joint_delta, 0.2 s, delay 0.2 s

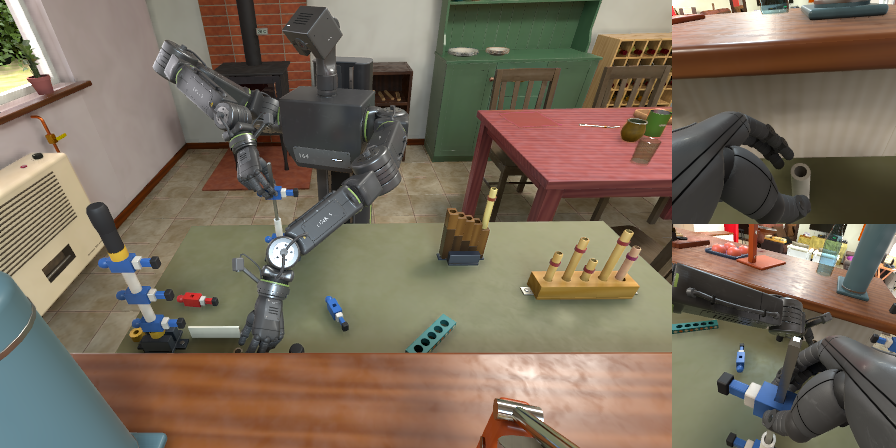R joints 139 35 -126 121 96 -28 81, 455 2 220, -15 47 -87, 96 28 -1, 16, tips 13 24 105, 20 53 105, 6 54 105, -8 36 47, -18 35 43. L joints 93 10 -119 48 66 -36 115, 774 81 49, 37 -46 -81, -78 -63 0, 35, tips 13 -16 105, 20 -64 105, 5 -63 105, -8 -34 56, -18 -33 50. Torso joints 608. Base. Camera 1107 402 643, -77 -28 -58, -33 94 -3

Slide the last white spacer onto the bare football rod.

R404508503531278501654485t501513496i499493498m500494498r500499500l500500500 L480479506461500507491483t500491500i500509500m500508500r500500500l500500499 B500500500
